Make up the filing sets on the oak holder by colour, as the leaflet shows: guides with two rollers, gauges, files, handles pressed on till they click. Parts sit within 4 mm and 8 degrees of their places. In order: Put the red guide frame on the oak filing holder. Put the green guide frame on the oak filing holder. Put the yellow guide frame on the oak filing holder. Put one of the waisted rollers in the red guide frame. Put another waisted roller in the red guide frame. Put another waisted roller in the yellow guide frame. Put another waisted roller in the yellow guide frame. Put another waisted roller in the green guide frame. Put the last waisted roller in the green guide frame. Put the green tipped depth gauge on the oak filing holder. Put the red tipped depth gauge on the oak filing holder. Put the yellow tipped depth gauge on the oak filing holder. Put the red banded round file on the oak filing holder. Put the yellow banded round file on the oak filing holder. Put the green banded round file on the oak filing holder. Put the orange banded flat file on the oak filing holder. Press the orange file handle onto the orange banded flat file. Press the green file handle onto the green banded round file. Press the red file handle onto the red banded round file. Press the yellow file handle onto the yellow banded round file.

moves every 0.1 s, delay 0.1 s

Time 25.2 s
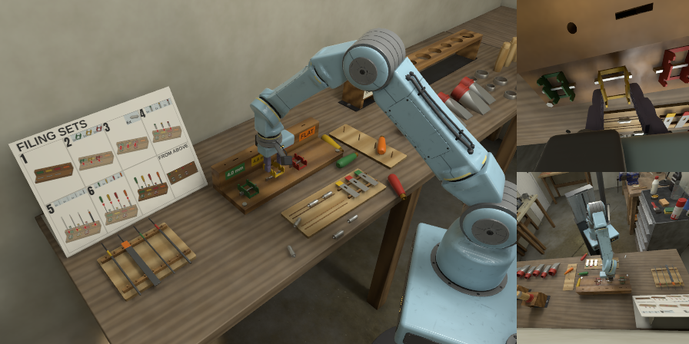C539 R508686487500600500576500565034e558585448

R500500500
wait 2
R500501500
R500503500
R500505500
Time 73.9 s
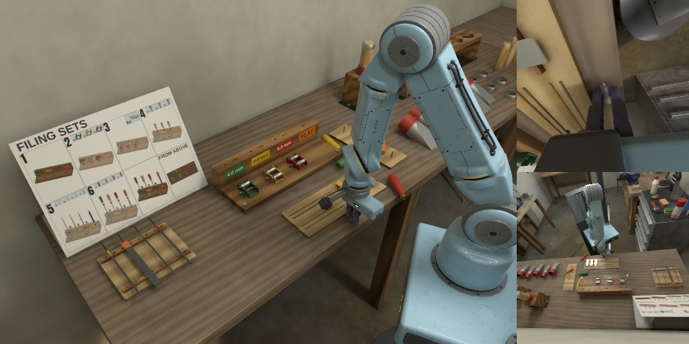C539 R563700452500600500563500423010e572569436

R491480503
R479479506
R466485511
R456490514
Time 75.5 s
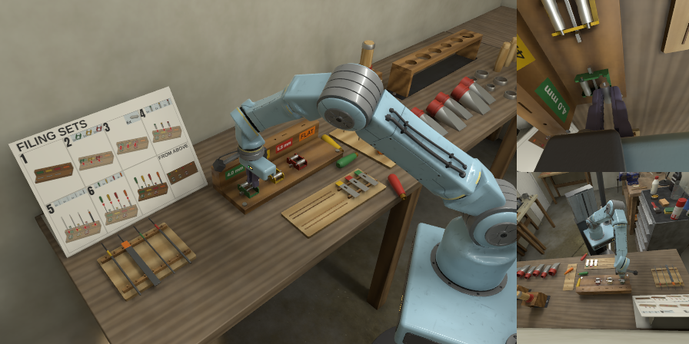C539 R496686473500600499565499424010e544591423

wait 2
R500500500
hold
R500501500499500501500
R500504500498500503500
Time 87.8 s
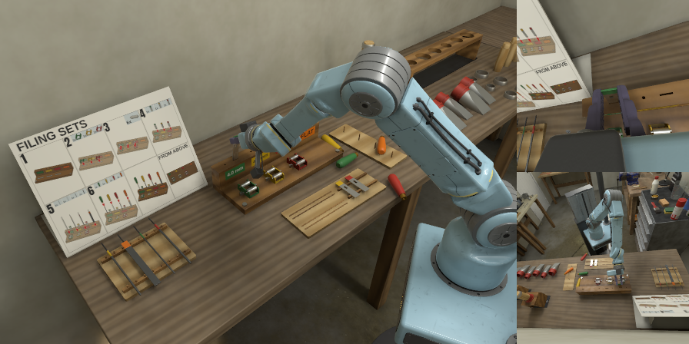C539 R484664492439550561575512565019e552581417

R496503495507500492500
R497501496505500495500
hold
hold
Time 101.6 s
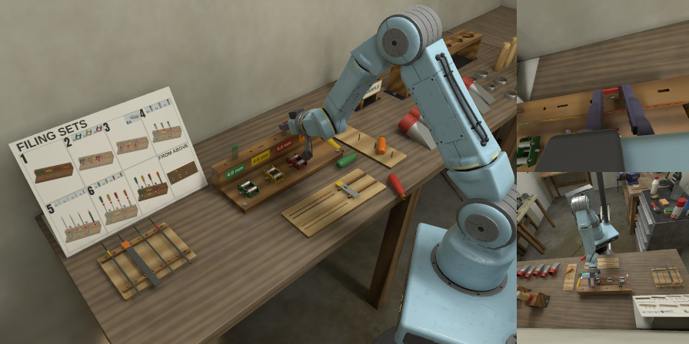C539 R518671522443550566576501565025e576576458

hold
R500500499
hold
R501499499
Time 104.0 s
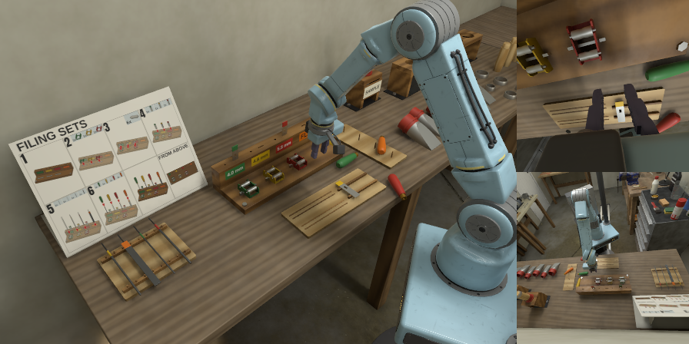C539 R542681496495600504577501563028e580571452

R513508487485500488500
R513507487485500488500
R513507486485500488500
R512508486485500488500
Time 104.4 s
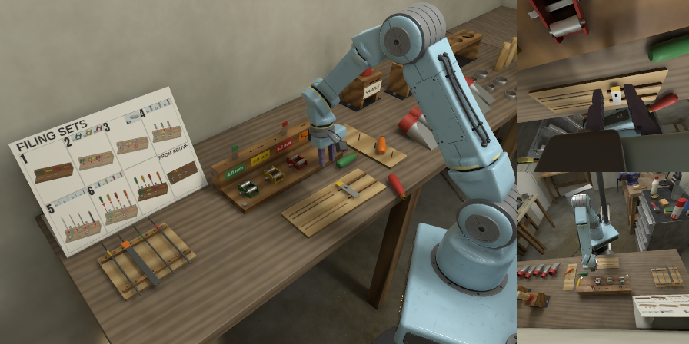C539 R548685490513597482578501563028e577575456

R512508487486501488500
R512509488489501490500
R509512490493500494500
R506511494
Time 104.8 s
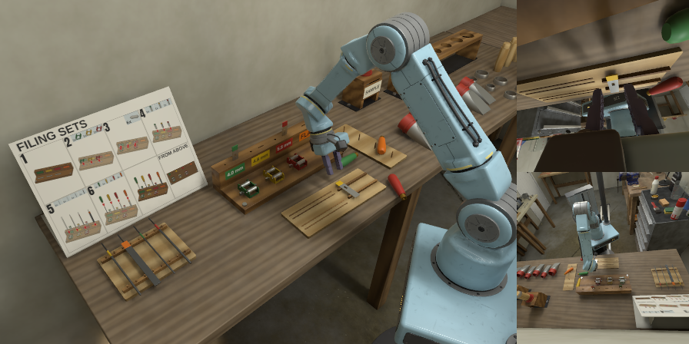C539 R554688485529588463579500562028e572582462

hold
R501500499
hold
hold
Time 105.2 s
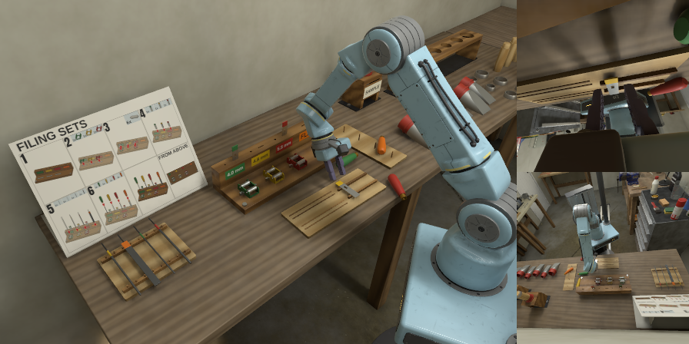C539 R555691483531587461578500562028e571583463

R501503499
R502506498
R504510496
R505512495
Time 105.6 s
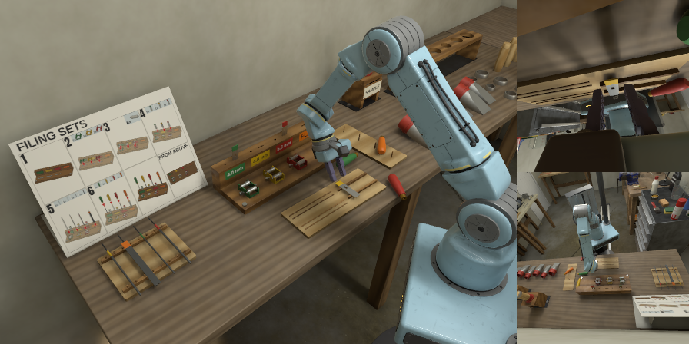C539 R556692482531587461578500562028e571584463

R505509497
R504505499
R502502500
hold
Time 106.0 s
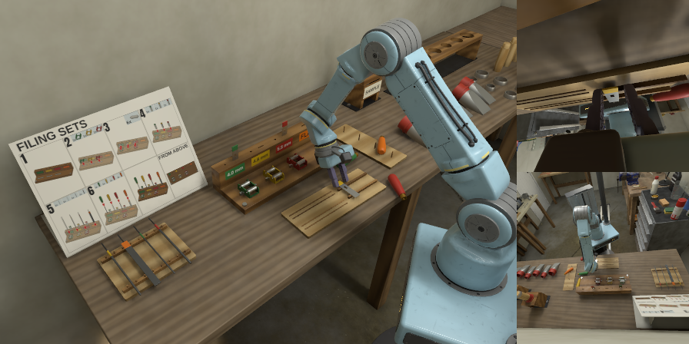C539 R558696481531587461578500562028e570585464

R500500500
R500500500500500500472
hold
hold
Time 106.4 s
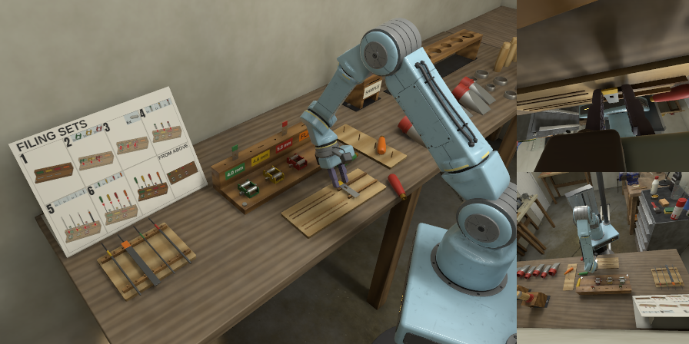C539 R558696481531587461578500562021e570585464

hold
hold
hold
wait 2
R498489501500500501500
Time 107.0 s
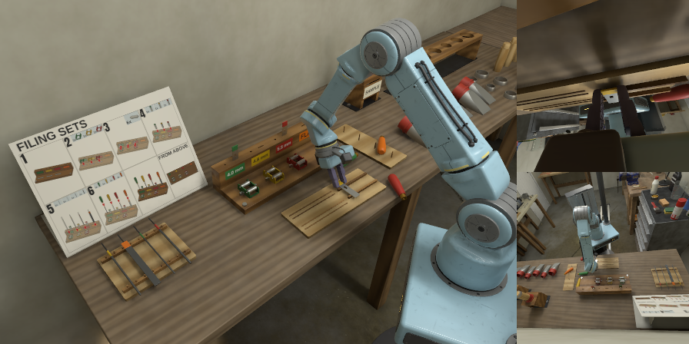C539 R558696481531587461578500562019e570585464

R496480502502500502500
R491478504506500505500
R484482507510500508500
R479485510513499510500
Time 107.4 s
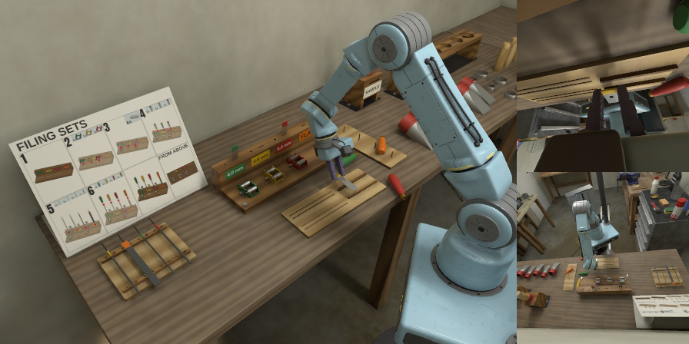C539 R555689482526590466578501562019e573580461

R477488510514499511500
R476489510514500512500
R476488511515500512500
R476488512515500512500
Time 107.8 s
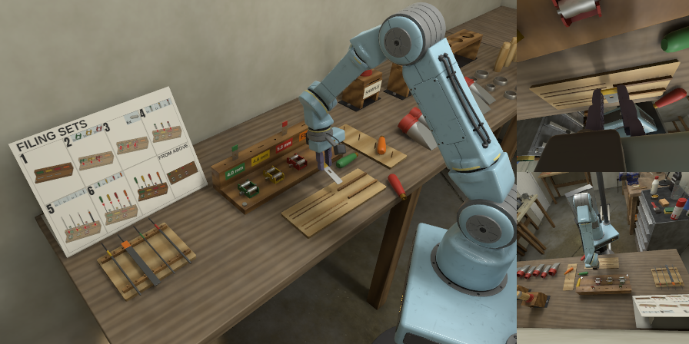C539 R545683487510598486578501563019e576574454

R476488511515500512500
R476487511515500513500
R476487511515500512500
R476487511515500512500
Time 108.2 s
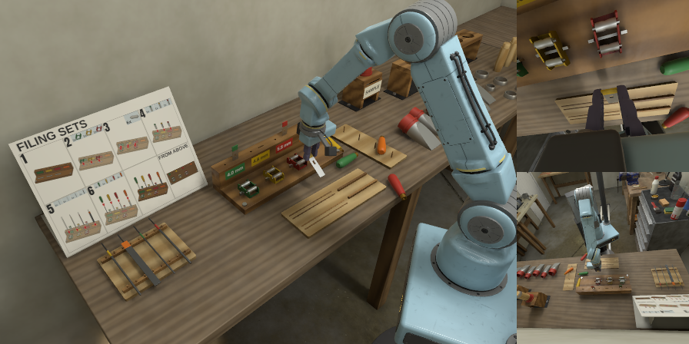C539 R534678492492599508577501563019e578570447

R475487511514500512500
R476486511515500512500
R477487511515500512500
R476487510515499512500
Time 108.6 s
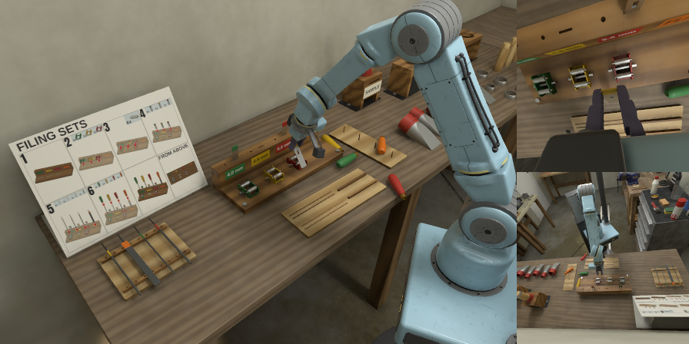C539 R524672496474592529577501564019e578568442

R476486511515499512500
R476486510514500512500
R477486510514500512500
R477486510515500512500
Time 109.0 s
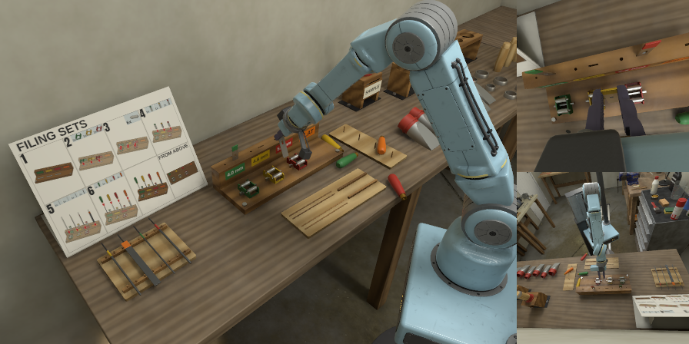C539 R513666501459578547576501565019e574568436

R477485510515500512500
R477487510515500512500
R479490510514500511500
R486499506509500507500
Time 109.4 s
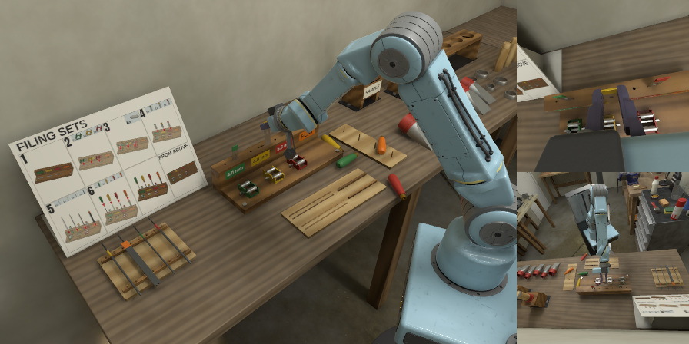C539 R503660505446557562576501565019e567571430

R493506503504500504500
R498506501502500502500
R500503500
hold
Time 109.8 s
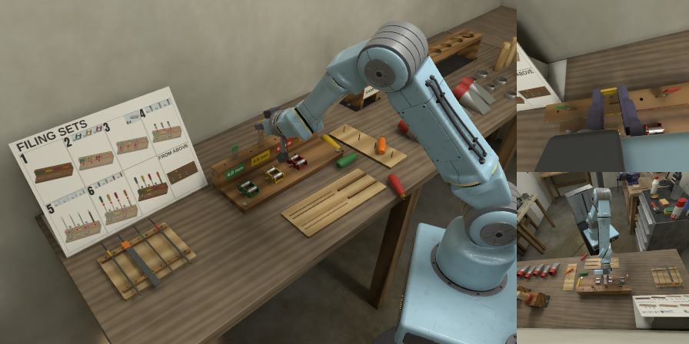C539 R500661507443550566576501565019e562575430

hold
R502503501497500503500
R503505502494500506500
R503505502495500506500
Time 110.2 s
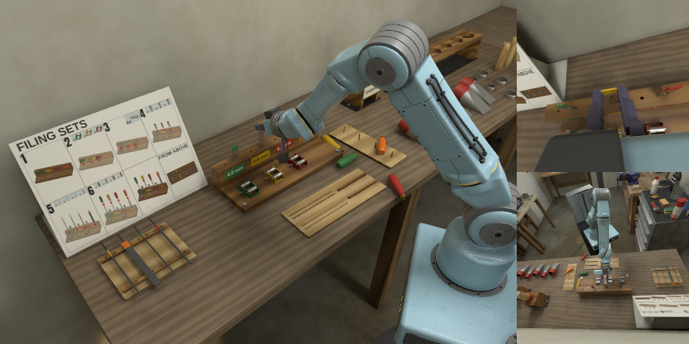C539 R501662507442550564576505565019e562575431

R502504501497500504500
R500503502
R500502503
hold
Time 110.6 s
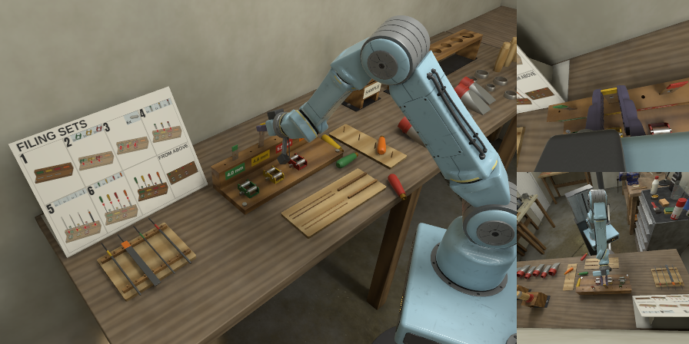C539 R502664508440550562576511564019e564575436

R500501500501500499500
R498502498504500496500
R496503496506500493500
R497502496505500494500
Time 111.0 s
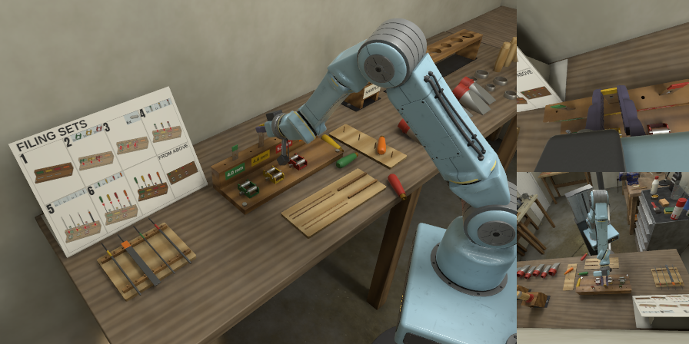C539 R501665507441550564576506565019e562576435

hold
hold
hold
R500503500
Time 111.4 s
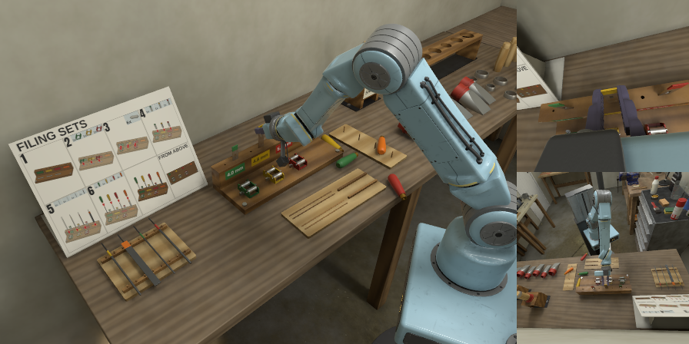C539 R501665507443550566576501565019e560577431

R500506500
R500512500
R500515500
R500512500
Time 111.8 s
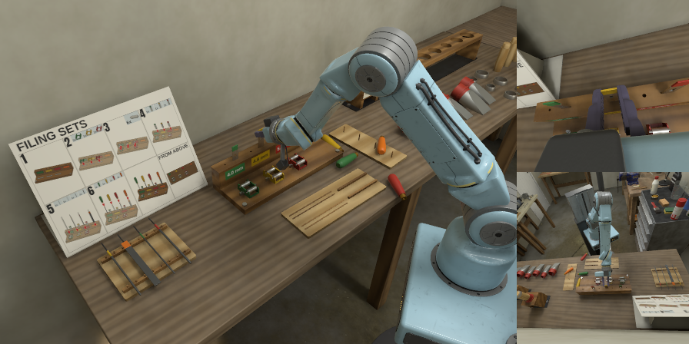C539 R500669507443550566576501565019e558578432

R500508500
hold
hold
R500500500
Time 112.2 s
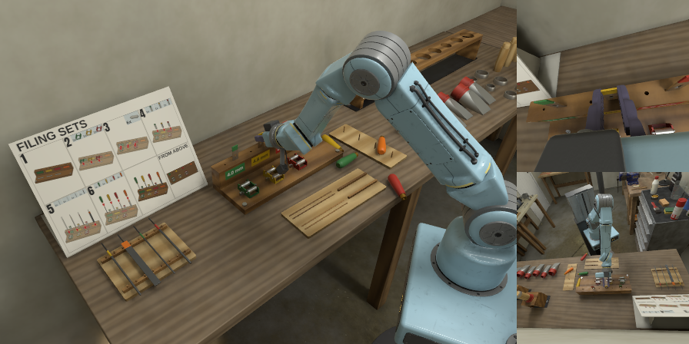C539 R500671507443550566576501565019e556581433

hold
R500500500500500500510
R500500500500500500506
hold
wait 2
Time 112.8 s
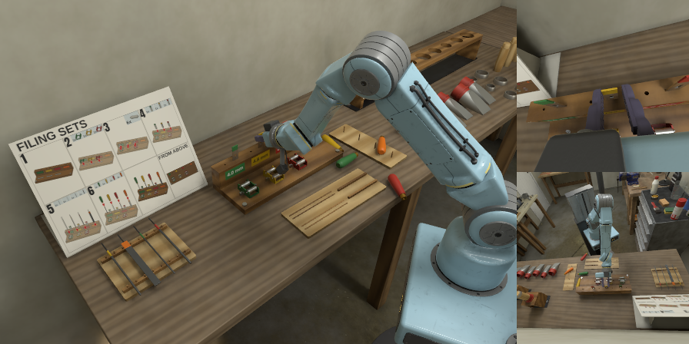C539 R500671507443550566576501565025e556581433

R499500499
hold
R499500499
hold
hold
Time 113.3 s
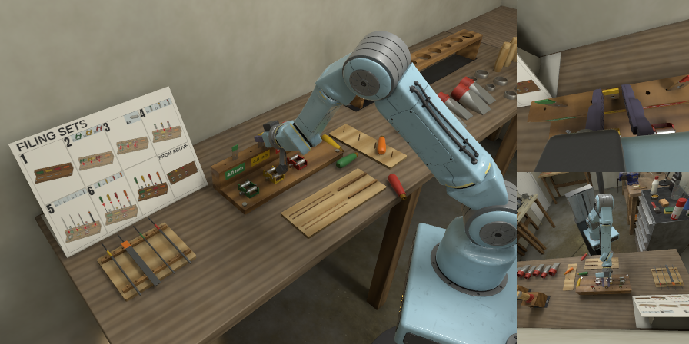C539 R500671506443550566576501565025e556581432

hold
hold
hold
hold
R502499498
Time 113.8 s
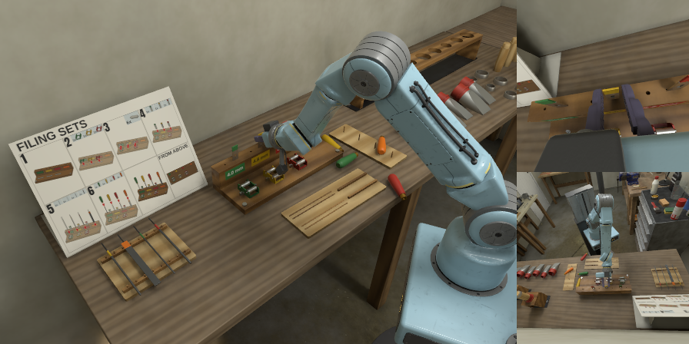C539 R500671506443550566576501565025e556581432

R504496495
R507492490500499500500
R510490485501498500488
R506491482503494498500
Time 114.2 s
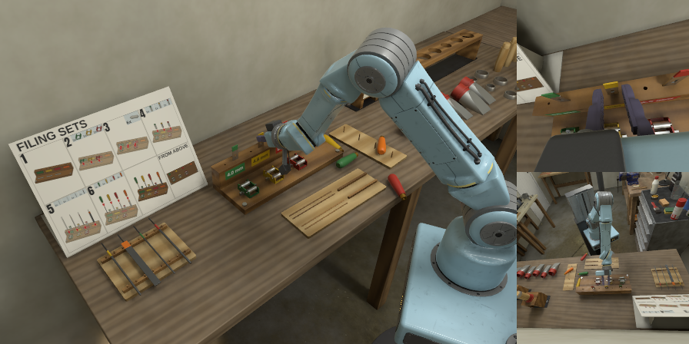C539 R502669503443550565575501566025e558579431

R499493482504490497500
R492497484505487496500
R488498484507484496500
R486500484508483495500
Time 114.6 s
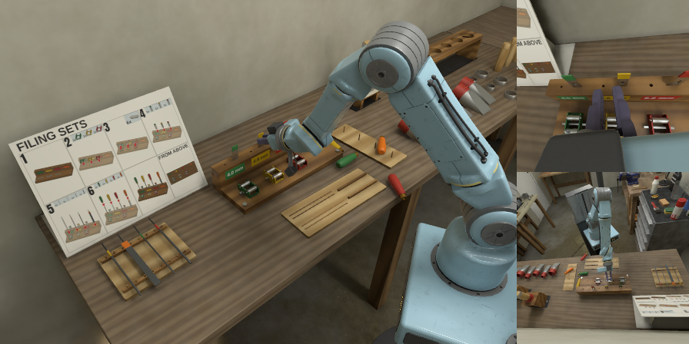C539 R501667496435548559564492577013e562575429

R486500485508484495500
R486500484507484496500
R487500484507483496500
R487500484507483495500
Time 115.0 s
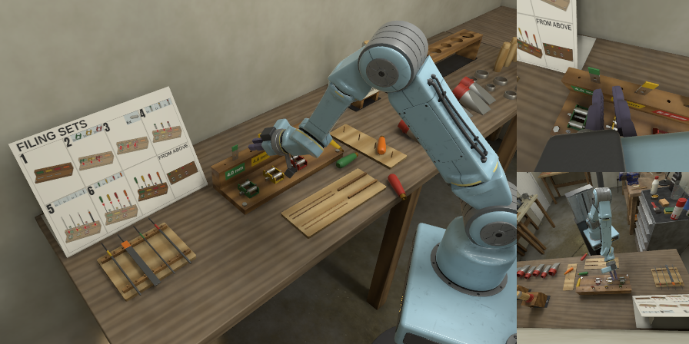C539 R495667488425547547542479588013e562575429

R486500484508483495500
R486500484508483496500
R487501484507483496500
R488501484507484495500
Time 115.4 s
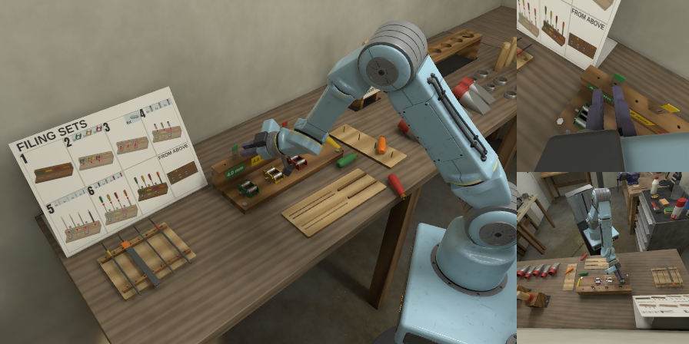C539 R489667482418547532517466593013e562575431

R487500484507483495500
R487500484507483495500e498502500
R488501485507484495500
R487500483508483496500
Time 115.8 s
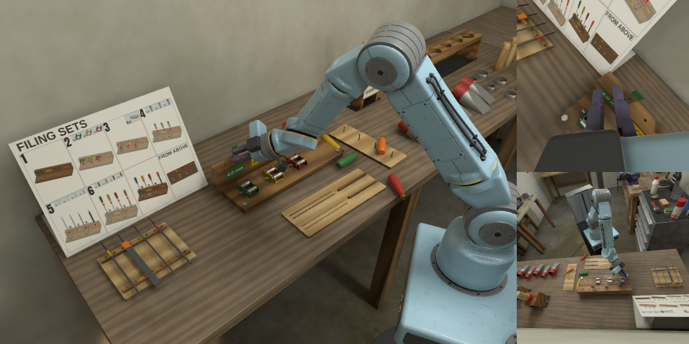C539 R484667475416551517491456589013e561576431

R488500484508483496500
R488500485507484495500
R488501484507483495500
R489501484507483496500
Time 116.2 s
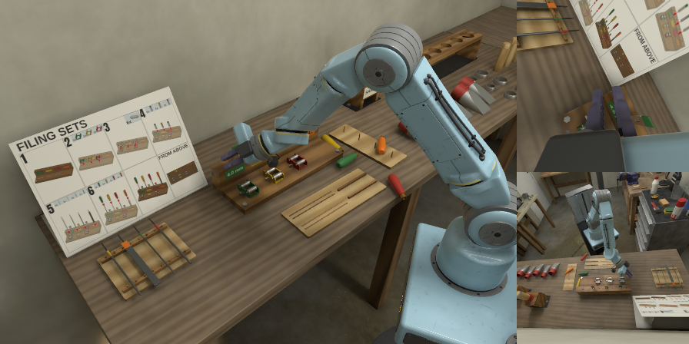C539 R478667467417556502466447578013e561576432

R489502484507484496500
R488503484507484495500
R488503485507484495500
R489503485508483496500
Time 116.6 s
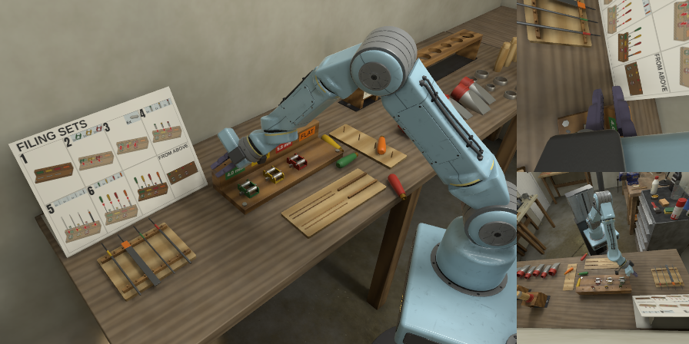C539 R473668460422562488445443560013e559578432

R489504484508483496500
R488505484507483495500
R489504485507484495500e488509491
R489503485507484495500
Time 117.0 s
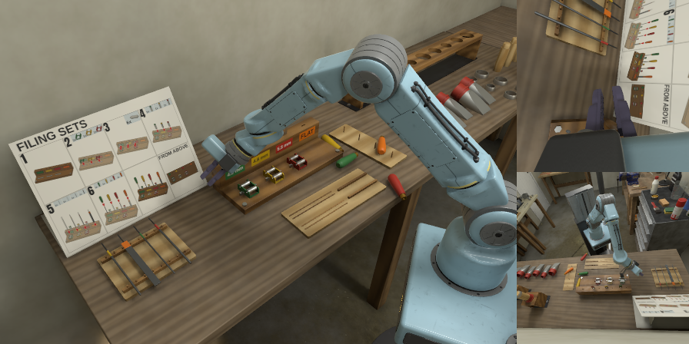C539 R468670454431569477428441537013e555581431

R489504484507484495500
R489504486508484496500
R490504486508484496500
R489504485507483495500
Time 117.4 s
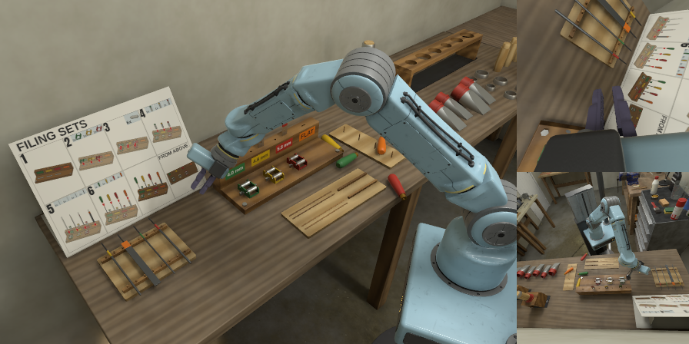C539 R464671447443576470418443511013e550586427

R489504486507483495500
R489504486507484496500
R490504485507484496500
R489504486508483495500
